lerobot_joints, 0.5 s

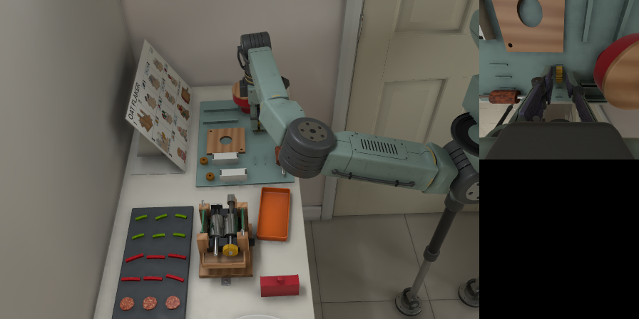R joints 3 105 91 87 75 90 98, 603 -415 800, 0 0 -100, -14 -99 0, 23. Torso joints 529. Camera 781 599 1728, -8 -68 -73, -98 17 -5
{"j1.pos": 3.0, "j2.pos": 104.5, "j3.pos": 90.8, "j4.pos": 87.5, "j5.pos": 75.3, "j6.pos": 89.7, "j7.pos": 97.7, "grip.pos": 19, "t1.pos": 529.0}

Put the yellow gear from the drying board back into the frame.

{"j1.pos": 3.0, "j2.pos": 104.5, "j3.pos": 90.8, "j4.pos": 87.5, "j5.pos": 75.3, "j6.pos": 89.7, "j7.pos": 97.7, "grip.pos": 0, "t1.pos": 529.0}
